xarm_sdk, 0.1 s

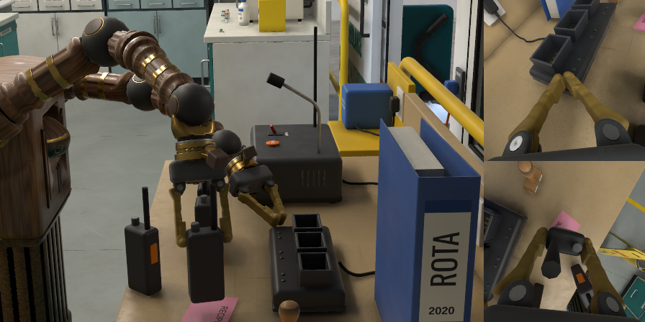R 500 -539 143, 8 -37 -93, -98 -21 0, 55. L 627 -257 56, 50 -71 -49, -82 -58 1, 0. Camera 574 -1701 640, -1 95 -31, 100 0 -2
right.set_servo_cartesian([500.0, -538.8, 142.6, -179.9, -22.0, -78.0])
right.set_gripper_position(466)
left.set_servo_cartesian([626.6, -256.8, 56.3, 179.1, -60.5, -54.0])
left.set_gripper_position(0)

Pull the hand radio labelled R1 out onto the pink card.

right.set_servo_cartesian([501.3, -538.6, 139.7, -180.1, -22.0, -78.1])
right.set_gripper_position(385)
left.set_servo_cartesian([626.3, -257.4, 47.7, 179.2, -59.8, -54.1])
